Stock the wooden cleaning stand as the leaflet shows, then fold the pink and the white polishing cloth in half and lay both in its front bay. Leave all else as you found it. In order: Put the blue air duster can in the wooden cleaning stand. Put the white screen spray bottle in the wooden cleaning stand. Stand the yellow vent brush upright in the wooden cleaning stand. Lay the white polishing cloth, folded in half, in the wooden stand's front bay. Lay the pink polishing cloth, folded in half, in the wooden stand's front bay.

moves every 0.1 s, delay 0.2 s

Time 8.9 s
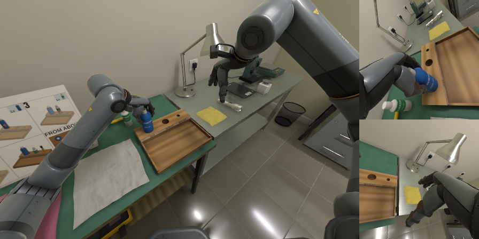C542 R538555352500600500494500600096t517487622i529606623m506607625r482607621e611546292 L463593354501600501446502416044t517481623i526422625m506421625r485428621e402594275

L501504500
L500504500
L500503500
hold
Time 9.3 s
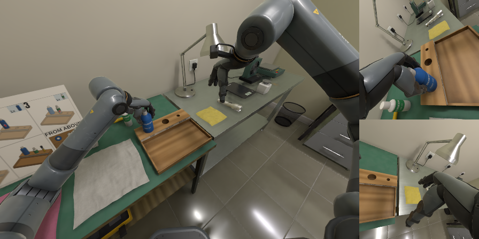C542 R538555352500600500494500600096t517487622i529606623m506607625r482607621e611546292 L463594354501600502446502416044t517482623i526422625m506421625r485428621e402595274

hold
L500500500500500500500
hold
hold
L500500500
hold
L500499500
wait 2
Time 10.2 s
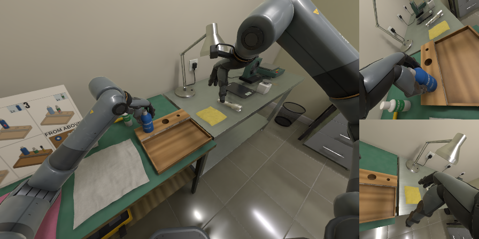C542 R538555352500600500494500600096t517487622i529606624m506607625r482607621e611546292 L463594354501600502446502416044t517481623i526422625m506421625r485428621e402595274

hold
L500500500t502482497i499511499m500507499
Lt500496500i500503500m500502500
Lt500501500i500499500m500499500r500499500
Lt500501500i500499500m500498500r500498500
Lt500501500i500498500m500498500r500497500
Lt500502500i500498500m500497500r500497500
Lt500509500i501493500m500494500r499491500
Lt500514500i501488500m500489500r499485500
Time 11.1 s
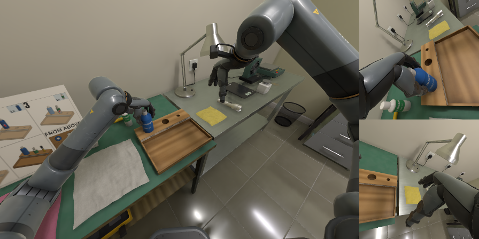C542 R538555352500600500494500600096t517487622i529606623m506607625r482607621e611546292 L463594354501600502446502416049t517484624i527419625m506419625r485426621e402595274

Lt500513500i501488500m500489500r499484500
Li501494500m500494500
Li500499500
hold
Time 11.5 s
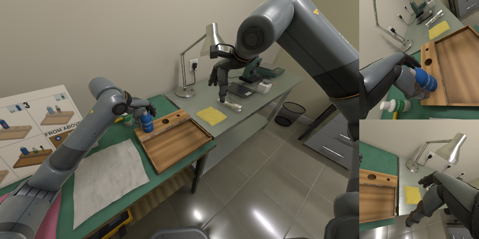C542 R538555352500600500494500600096t517487622i529606623m506607625r482607621e611546292 L463594354501600502446502416071t516496624i528409625m506409625r484412621e402595274

L500498500
L500492499499500500500
L500483499
L499471500
L497463502500501500500
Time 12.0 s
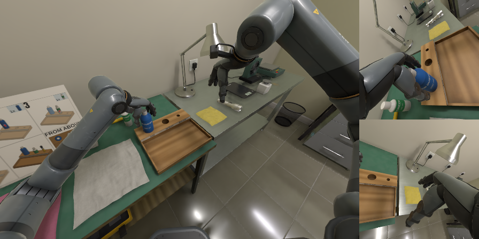C542 R538555352500600500494500600096t517487622i529606623m506607625r482607621e611546292 L463593354501600501446502416076t516499624i528408625m506407625r483408621e402594275

L490463506500502500500
L480472511500503500500
R500500500 L469490518500504500500
L461506523500505500500
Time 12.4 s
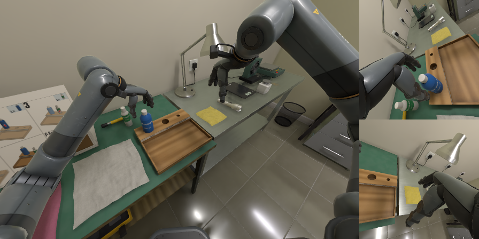C542 R538555352500600500494500600096t517487622i529606623m506607625r482607621e611546292 L461579355501600501445501417076t516499624i528408625m506407625r483407621e402587281

L457512525500506500500
L458512525500506501500
L462511523500506501500
L467509519500505500500
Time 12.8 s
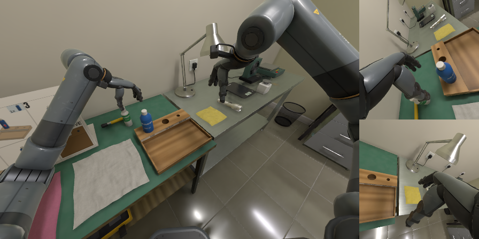C542 R538555352500600500494500600096t517487622i529606624m506607625r482607621e611546292 L445578364501600500438501421076t516499624i528408625m506407625r483407621e400583281

L476506514500503500500
L485504509500502501500
L493501504
hold
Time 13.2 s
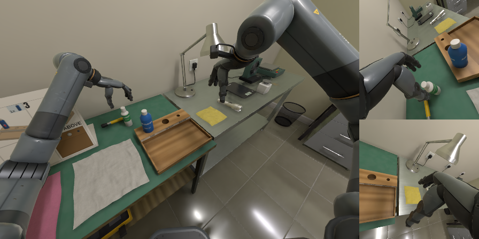C542 R538555352500600500494500600096t517487622i529606623m506607625r482607621e611546292 L431582373501600500433500426076t516499624i528408625m506407625r483407621e399580282

hold
hold
L501508500t500496500i500503500m500503500r500504500
L501517501t500490500i499508500m500509500r501509500
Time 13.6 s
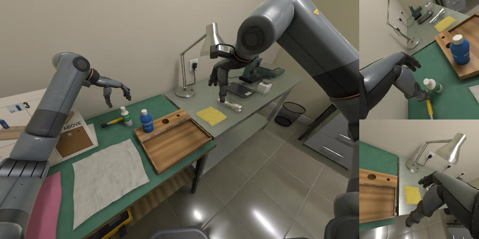C542 R538555352500600500494500600096t517487622i529606624m506607625r482607621e611546292 L429583374500600500432500427076t516499624i528408625m506407625r483407621e399579283

L501524500500500499500t500488500i499511500m500511500r501512500
L501529500t500488500i499511500m500512500r501512500
L500531500t500489500i499511500m500512500r501512500
L500529500t500490500i499512500m500513500r501512500
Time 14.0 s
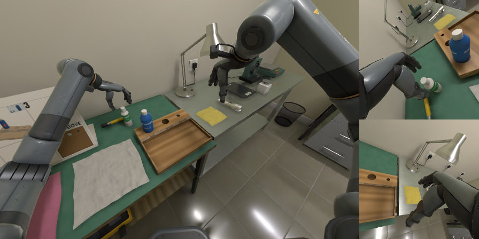C542 R538555352500600500494500600096t517487622i529606623m506607625r482607621e611546292 L430589374500600500432500427061t516492624i527415625m506414625r484415621e399583281

L500524500t500491500i499513500m500512500r501511500
L501517500t500491500i499506500m500506500r500505500
L500509500t500501500m500501499r500505500
Lt502486497i499508498m500504498r500504500
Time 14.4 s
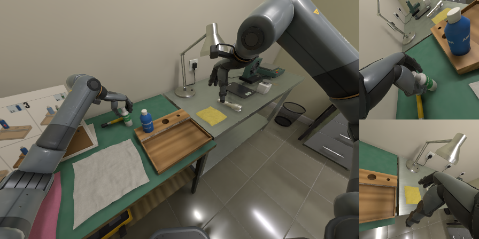C542 R538555352500600500494500600096t517487622i529606623m506607625r482607621e611546292 L430601374501600500432500427037t516481624i526427625m506428625r485428621e400588278

Lt503471490i499517494m500509496
Lt504462485i498521492m500512496
Lt504465487
Lt505464486i498523492m500515495r500503500
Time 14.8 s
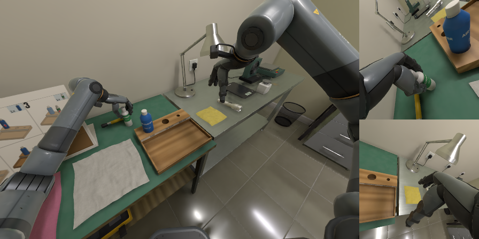C542 R538555352500600500494500600096t517487622i529606624m506607625r482607621e611546292 L430604374501600500432501427030t517477623i525431625m506431624r486435621e400589277

L500499500t505467488i498522493
L500492500t505470490i498520494m500514496
L501481500t504474492i499518495m500512497
L503468500t504477493i499516496m500511497
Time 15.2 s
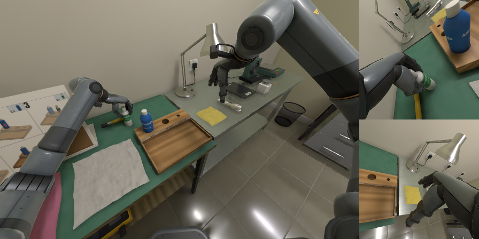C542 R538555352500600500494500600096t517487622i529606623m506607625r482607621e611546292 L430604374501600500432500427028t515476623i525432624m506430625r486438621e400589277

L508461499t504480494i499514496m500510497
L522466497500504500500t503483496i499512497m500508498
L536477496500508500500t503485497i499511497
L545489496500510500500t502487497i499510497
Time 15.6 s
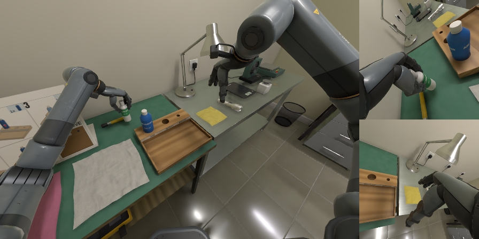C542 R538555352500600500494500600096t517487622i529606624m506607625r482607621e611546292 L431592374501600500432501427029t516476623i525431625m506431625r486439621e400584281

L549496495500511500500t502487497i499509498m500507498
L550499495500511500500t502485497m500506498
L550499495500511500500t502480495i499511497m500507497
L549500495500510500500t502477494i499513496m500508497
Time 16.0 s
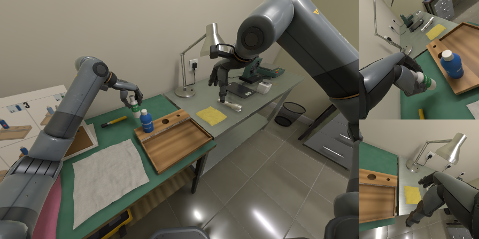C542 R538555352500600500494500600096t517487622i529606624m506607625r482607621e611546292 L449586372500600500422500437030t517478623i525432625m506432625r486439621e405582287

L548500495500510499500
L545502495500510499500t502476493i499514496m500509497
L539505495500509500500t503476493
L525509497500506500500
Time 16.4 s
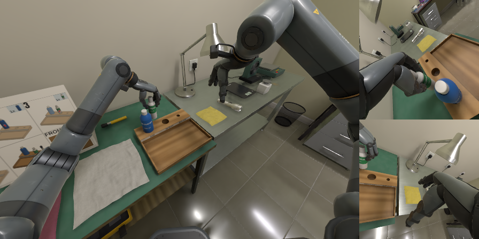C542 R538555352500600500494500600096t517487622i529606623m506607625r482607621e611546292 L471586370500600500413500450029t516478623i525432625m506432625r486439621e413582293

L511511499
L503508500t503477494
hold
Lt503479494i499512496m500508497
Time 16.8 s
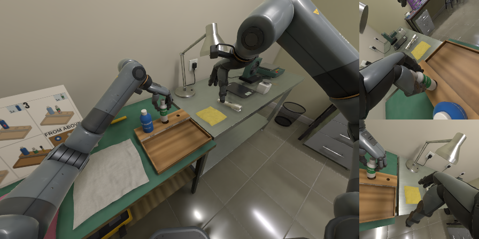C542 R538555352500600500494500600096t517487622i529606623m506607625r482607621e611546292 L483589369500600499409500459029t516477623i525432625m506432625r486439621e419583295

Lt503480495i499512497
L500500499501500500500t503482496i499511497
L501501499502500500500m500508498
L503503499503499501500
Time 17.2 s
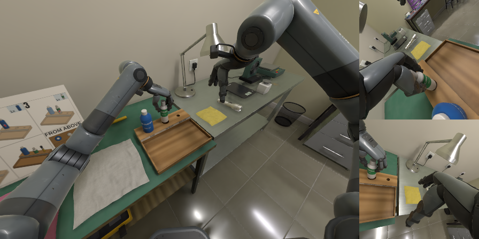C542 R538555352500600500494500600096t517487622i529606623m506607625r482607621e611546292 L483590369501600500409500458029t516477623i525432625m506431625r486439621e419583295

L502504499m500507498
L501505499t502480495m500508497
L500505500
L500505500t502479495i499512497
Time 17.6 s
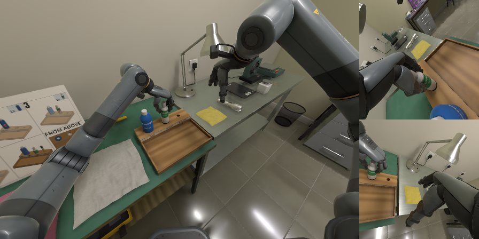C542 R538555352500600500494500600096t517487622i529606623m506607625r482607621e611546292 L484592369500600503409501458029t517478623i525432625m506432625r486439621e418585294

L500505500t502478494i499513496
L500505500
L500505500
L500505499
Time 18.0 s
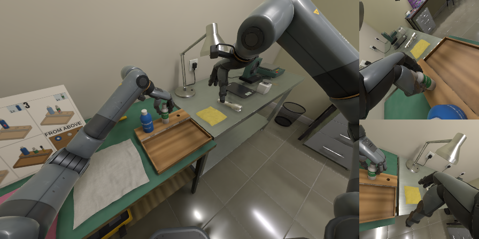C542 R538555352500600500494500600096t517487622i529606623m506607625r482607621e611546292 L484594369500600503409501458029t516477623i525432625m506431625r486439621e418586293

L500505499t503477494m500509497
L500505500
L500505500
L500506500
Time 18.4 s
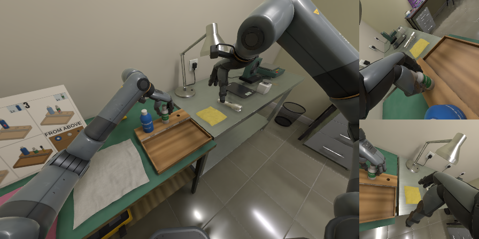C542 R538555352500600500494500600096t517487622i529606624m506607625r482607621e611546292 L484597369500600503409501458029t516477623i525432625m506431625r486439621e418587293

L500506500t503478494
L500505499
L500504499
L500505500
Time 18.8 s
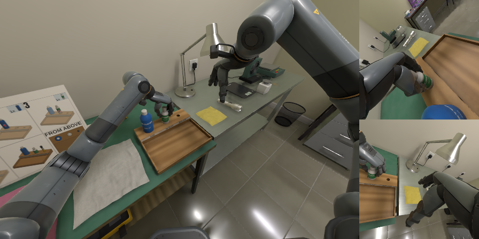C542 R538555352500600500494500600096t517487622i529606623m506607625r482607621e611546292 L484599369500600502409501458029t516478623i525432625m506432625r486439621e418588292

L500505500
L500505500
L500504500
hold
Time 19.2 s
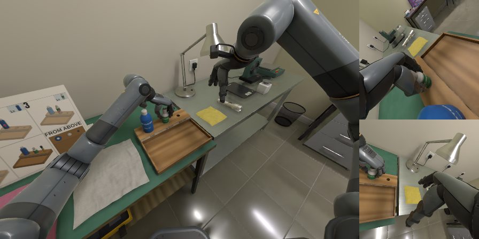C542 R538555352500600500494500600096t517487622i529606624m506607625r482607621e611546292 L484602369500600503409501458029t516478623i525432625m506432625r486439621e418589291

hold
hold
L500500500500500500500t503477493
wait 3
L500500500
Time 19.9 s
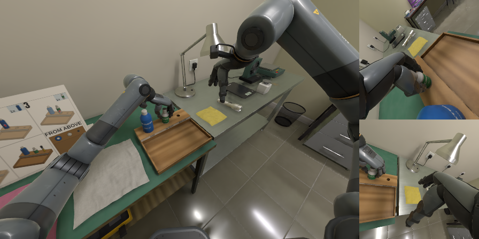C542 R538555352500600500494500600096t517487622i529606623m506607625r482607621e611546292 L484602369500600503409501458029t516477623i525432624m506432625r486439621e418589291

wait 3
Lt502484497i499509498m500506498
Lt501495499i500503499m500502499
Lt500501500i500499500m500499500r500499500
Lt500501500i500499500m500499500r500498500
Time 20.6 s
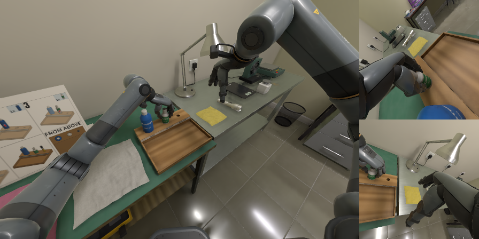C542 R538555352500600500494500600096t517487622i529606623m506607625r482607621e611546292 L484602369500600503409501458029t516478623i525432624m506432625r486439621e418589291

Lt500501500i500498500m500498500r500497500
Lt500501500i500497500m500497500r500497500
Lt500505500i501493500m500492500r499492500
Lt501509500i501491500m500491500r499485500
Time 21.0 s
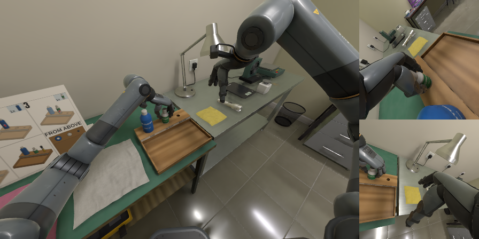C542 R538555352500600500494500600096t517487622i529606624m506607625r482607621e611546292 L484602369500600503409501458034t516480623i526431625m506430625r486437621e418589291

Lt501507500r499486500
Lt501503500
Lt500499500
Li500499500
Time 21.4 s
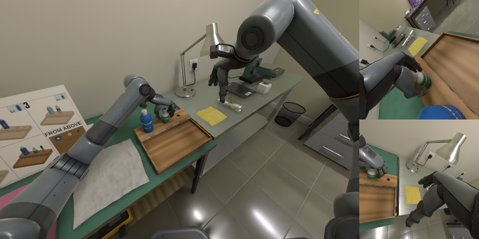C542 R538555352500600500494500600096t517487622i529606624m506607625r482607621e611546292 L484602369500600503409501458049t517487623i526422625m506421625r485424621e418589291

L500498500
L500494500
L499488500
L499478499
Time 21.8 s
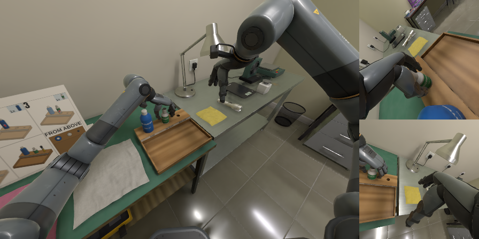C542 R538555352500600500494500600096t517487622i529606623m506607625r482607621e611546292 L484601369500600503409501458050t517487623i527420625m506420625r484420621e418589291

L500470499
L501469500
L500471500
L500477500
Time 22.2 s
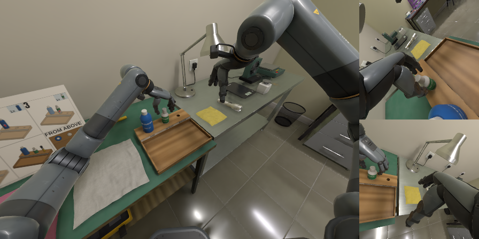C542 R538555352500600500494500600096t517487622i529606623m506607625r482607621e611546292 L484591369500600503409501458050t517487623i527420625m506420625r484420621e418585294

L500485500
L500493500
hold
hold
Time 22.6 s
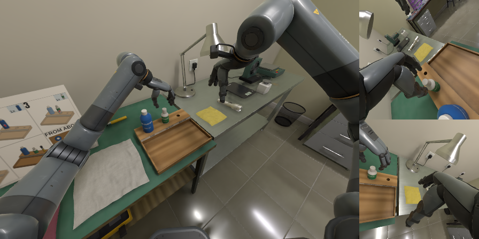C542 R538555352500600500494500600096t517487622i529606623m506607625r482607621e611546292 L484582369500600503409501458050t517487623i527420625m506420625r484420621e419581297

hold
R500498500 L500498499
R500496500e500496500 L500495499e500496500
R500492500e500492500 L500492500e500491500
R500488499e500487500 L500488500e500487500
R500484499e500484500 L500484500e500484500
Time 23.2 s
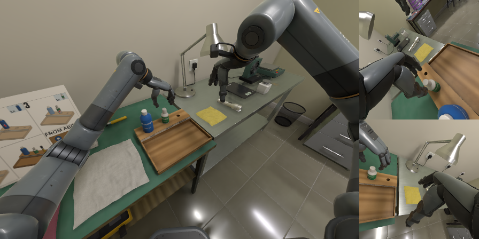C542 R538555352500600500494500600096t517487622i529606624m506607625r482607621e611545292 L484582369500600503409501458050t517487623i527420625m506420625r484420621e419580297

R500480500e500481500 L500480500e500481500
R500477500e499478501 L500477499e501479501
R500474500e499477501 L500475499e501477502
R500476500e499478501 L500476500e500477501
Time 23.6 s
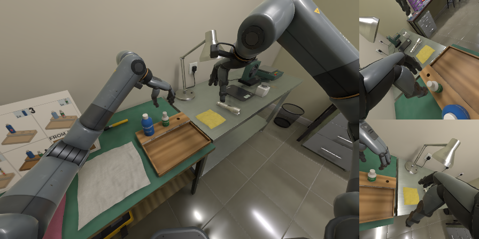C542 R538555352500600500494500600096t517487622i529606624m506607625r482607621e611546292 L484582369500600503409501458050t517487623i527420625m506420625r484420621e419580297

R500479500e500479500 L499479500e500479500
R500479500e500479500 L500479500e500479500
R500479500e500479500 L500479500e500479500
R500479499e500479500 L500479500e500479500
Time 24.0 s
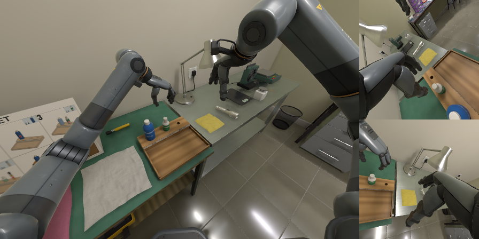C542 R538554352500600500494500600096t517487622i529606623m506607625r482607621e611545292 L484580369500600503409501458050t517487623i527420625m506420625r484420621e419579297

R500481499e500480500 L500481499e500480500
R500480500e500480500 L500480499e500480500
R500480500e500480500 L500480500e500480500
R500479500e500480500 L500479500e500479501
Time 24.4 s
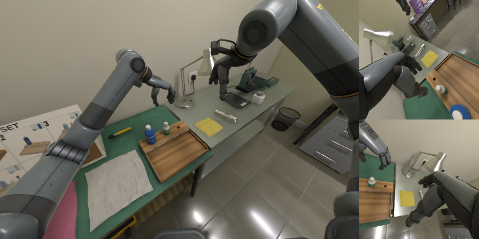C542 R538554352500600500494500600096t517487622i529606623m506607625r482607621e611545292 L484580369500600503409501458050t517487623i527420625m506420625r484420621e419579297

R500481500e500481500 L500482500e500481500
R500480500e500480500 L499481500e500481500
R499480500e500480500 L500480500e501480500
R500479500e500479500 L500478500e501478500
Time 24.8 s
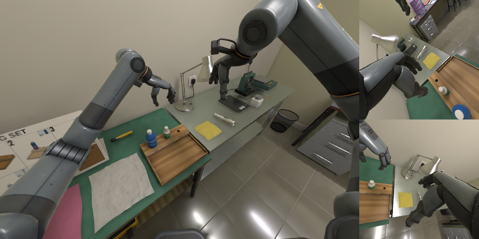C542 R538553352500600500494500600096t517487622i529606623m506607625r482607621e611545292 L484580369500600503409501458050t517487623i527420625m506420625r484420621e419579297

R500479499e500479500 L500478500e500478500
R500479499e500479500 L500480499e500479500
R500480500e500479500 L500480499e500479500
R500478500e500478500 L500478500e500478501
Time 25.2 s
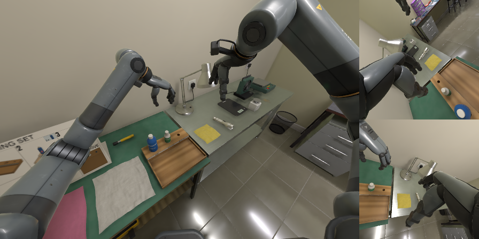C542 R538554352500600500494500600096t517487622i529606623m506607625r482607621e611544292 L484580369500600503409501458050t517487623i527420625m506420625r484420621e419578297

R500479500e500479500 L500479500e500479501
R500480500e500480500 L500480500e500480500
R500481500e500480500 L500481500e500480500
R500480500e500480500 L500480500e500480500
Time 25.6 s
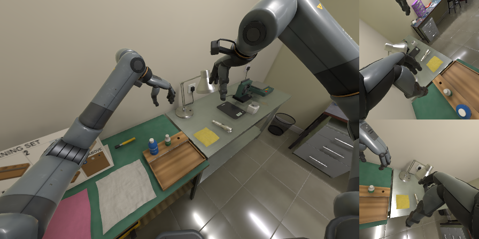C542 R538553352500600500494500600096t517487622i529606623m506607625r482607621e611545292 L484580369500600503409501458050t517487623i527420625m506420625r484420621e419579297

R500480500e500480500 L500480500e500480500
R500480499e500480500 L500480500e500480500
R500480499e500480500 L500480499e500480500
R500479500e500479500 L500479499e500480500
